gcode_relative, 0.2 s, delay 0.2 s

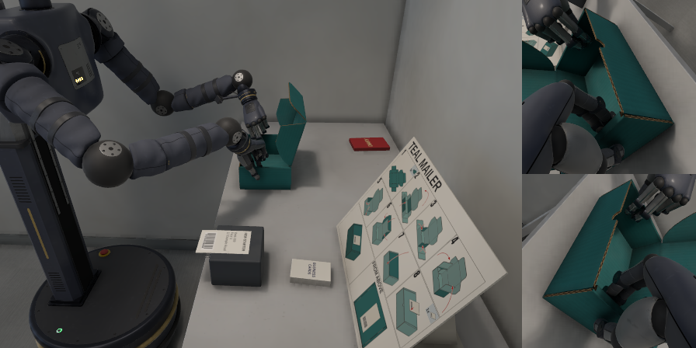R 601 -33 805, 37 0 -93, 7 100 3, 9, tips 15 34 124, 23 57 125, 7 58 125, -10 43 56, -22 42 51. L 599 194 805, 37 0 -93, -6 100 -3, 8, tips 15 -34 124, 24 -57 124, 6 -58 124, -10 -43 55, -22 -42 51. Base. Camera 663 -1011 1380, -4 86 -51, 100 4 -1

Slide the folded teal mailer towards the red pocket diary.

T1 G91 G1 X0.0 Y0.0 Z0.0 A0.0 B0.0 C0.0 S34.0
T1 M100 (thumb) 0.0 -11.2 0.0
T1 M100 (index) 0.0 10.7 -0.1
T1 M100 (middle) 0.0 10.7 -0.1
T1 M100 (ring) 0.2 -0.2 4.1
T1 M100 (little) 0.6 -3.0 3.0
T2 G91 G1 X0.0 Y0.0 Z0.0 A0.0 B0.0 C0.0 S34.1
T2 M100 (thumb) 0.0 11.6 0.9
T2 M100 (index) -0.2 -12.3 0.9
T2 M100 (middle) 0.3 -11.3 0.9
T2 M100 (ring) 0.1 4.2 4.2
T2 M100 (little) 0.7 3.0 3.0
